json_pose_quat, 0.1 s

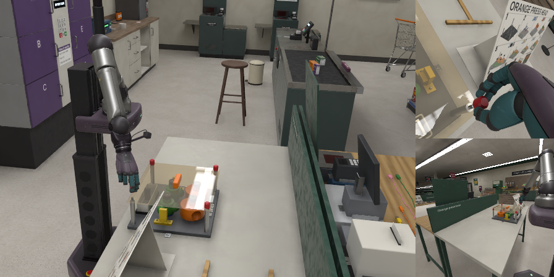R 298 -520 181, 0 1 -100, 51 -86 -1, 14, tips 15 31 124, 24 60 125, 7 60 125, -10 43 55, -22 42 51. Base. Camera 722 -1766 964, -10 91 -40, 99 13 4
{"arm": {"position": [0.298, -0.520, 0.181], "rotation": [0.004, -0.965, -0.263, 0.000], "gripper": 0.014, "thumb": [0.015, 0.031, 0.124], "index": [0.024, 0.060, 0.125], "middle": [0.007, 0.060, 0.125], "ring": [-0.010, 0.043, 0.055], "little": [-0.022, 0.042, 0.051]}, "base": [0.000, 0.000, 0.000]}

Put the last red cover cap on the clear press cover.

{"arm": {"position": [0.295, -0.525, 0.163], "rotation": [-0.001, -0.965, -0.261, 0.002], "gripper": 0.000, "thumb": [0.017, 0.047, 0.119], "index": [0.022, 0.051, 0.122], "middle": [0.006, 0.052, 0.121], "ring": [-0.010, 0.043, 0.056], "little": [-0.021, 0.042, 0.051]}}
